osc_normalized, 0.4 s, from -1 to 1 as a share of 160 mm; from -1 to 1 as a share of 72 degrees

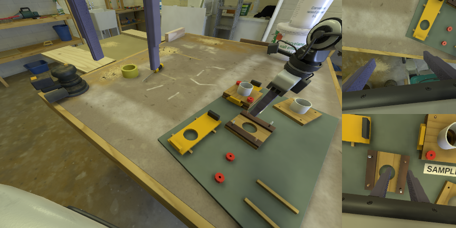R 606 -152 966, 10 16 -98, 85 -52 0, 42. L 384 214 1190, 0 0 -100, 0 -100 0, 128. Base. Camera 147 27 1300, 68 24 -69, 33 -94 0

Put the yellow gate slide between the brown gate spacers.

[-0.136, 0.590, 0.065, -0.084, 0.047, 0.018, 0.35, 0.000, 0.000, 0.000, 0.000, 0.000, 0.000, -1.00, 0.000, 0.000, 0.000]
